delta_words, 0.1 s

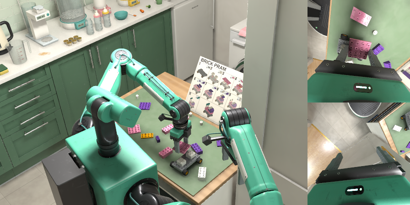R 191 962 932, 0 100 0, -28 0 96, 110. L 32 1217 1342, 0 100 0, 58 0 81, 63. Base. Camera 1314, -5 58 81, 100 8 0

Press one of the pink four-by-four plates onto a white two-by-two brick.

R right 0 L left 4 up 2 near 41 cw 7 close 10 B500500500
